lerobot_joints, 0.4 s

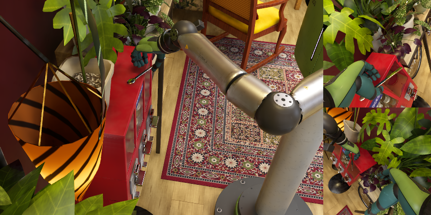R joints 103 45 -66 115 81 -96 55, 485 -140 1258, 0 0 -100, 98 21 0, 96, tips 15 -12 123, 21 106 124, 4 106 125, -13 107 122, -28 104 102. L joints 86 39 -83 96 72 -50 22, 623 66 1077, 13 -11 -99, -75 64 -17, 24, tips 15 -27 124, 21 -66 125, 4 -66 125, -13 -66 122, -28 -68 109. Camera 589 981 1739, -1 -73 -68, -100 -2 3
{"right_j1.pos": 102.8, "right_j2.pos": 45.2, "right_j3.pos": -66.1, "right_j4.pos": 114.7, "right_j5.pos": 80.8, "right_j6.pos": -95.9, "right_j7.pos": 55.3, "right_grip.pos": 100, "right_thumb_x.pos": 14.9, "right_thumb_y.pos": -12.0, "right_thumb_z.pos": 123.1, "right_index_x.pos": 21.1, "right_index_y.pos": 105.6, "right_index_z.pos": 124.2, "right_middle_x.pos": 3.9, "right_middle_y.pos": 106.3, "right_middle_z.pos": 125.3, "right_ring_x.pos": -12.6, "right_ring_y.pos": 106.7, "right_ring_z.pos": 121.6, "right_little_x.pos": -28.2, "right_little_y.pos": 104.3, "right_little_z.pos": 102.2, "left_j1.pos": 86.0, "left_j2.pos": 39.1, "left_j3.pos": -82.8, "left_j4.pos": 96.5, "left_j5.pos": 71.6, "left_j6.pos": -50.5, "left_j7.pos": 21.8, "left_grip.pos": 25, "left_thumb_x.pos": 14.9, "left_thumb_y.pos": -27.4, "left_thumb_z.pos": 124.4, "left_index_x.pos": 20.6, "left_index_y.pos": -66.1, "left_index_z.pos": 125.1, "left_middle_x.pos": 3.6, "left_middle_y.pos": -66.5, "left_middle_z.pos": 125.3, "left_ring_x.pos": -12.9, "left_ring_y.pos": -66.1, "left_ring_z.pos": 121.6, "left_little_x.pos": -28.0, "left_little_y.pos": -68.4, "left_little_z.pos": 109.5}

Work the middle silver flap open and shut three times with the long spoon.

{"right_j1.pos": 102.8, "right_j2.pos": 45.2, "right_j3.pos": -66.1, "right_j4.pos": 114.7, "right_j5.pos": 80.8, "right_j6.pos": -96.0, "right_j7.pos": 55.4, "right_grip.pos": 100, "right_thumb_x.pos": 14.9, "right_thumb_y.pos": -12.0, "right_thumb_z.pos": 123.1, "right_index_x.pos": 21.1, "right_index_y.pos": 105.6, "right_index_z.pos": 124.3, "right_middle_x.pos": 3.9, "right_middle_y.pos": 106.3, "right_middle_z.pos": 125.3, "right_ring_x.pos": -12.6, "right_ring_y.pos": 106.7, "right_ring_z.pos": 121.6, "right_little_x.pos": -28.2, "right_little_y.pos": 104.3, "right_little_z.pos": 102.2, "left_j1.pos": 75.5, "left_j2.pos": 44.9, "left_j3.pos": -78.9, "left_j4.pos": 108.6, "left_j5.pos": 42.3, "left_j6.pos": -38.8, "left_j7.pos": 43.2, "left_grip.pos": 25, "left_thumb_x.pos": 15.1, "left_thumb_y.pos": -27.1, "left_thumb_z.pos": 124.4, "left_index_x.pos": 20.6, "left_index_y.pos": -66.1, "left_index_z.pos": 125.1, "left_middle_x.pos": 3.6, "left_middle_y.pos": -67.0, "left_middle_z.pos": 125.6, "left_ring_x.pos": -12.9, "left_ring_y.pos": -66.2, "left_ring_z.pos": 121.6, "left_little_x.pos": -27.9, "left_little_y.pos": -68.5, "left_little_z.pos": 109.5}
